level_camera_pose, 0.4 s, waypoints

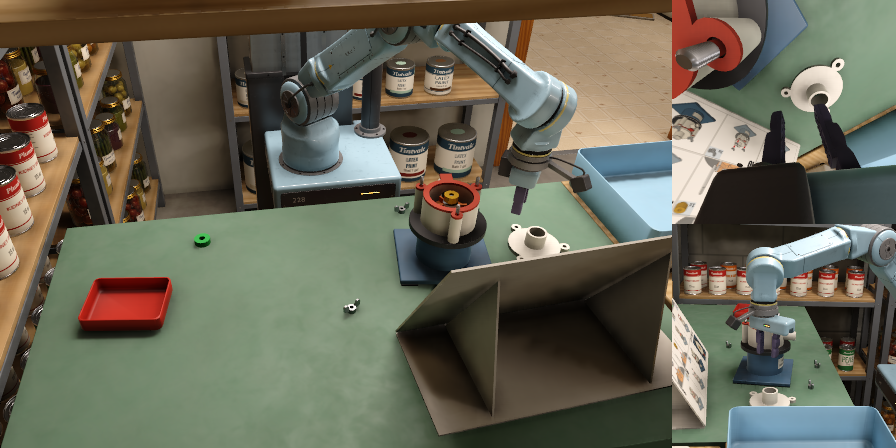R 321 604 845, 0 100 0, 45 0 89, 31. Base. Camera 721, 0 61 79, 100 -1 0
R580651461500600500545500589031 B500500500

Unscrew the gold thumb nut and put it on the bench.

R558635459500600500571500570031
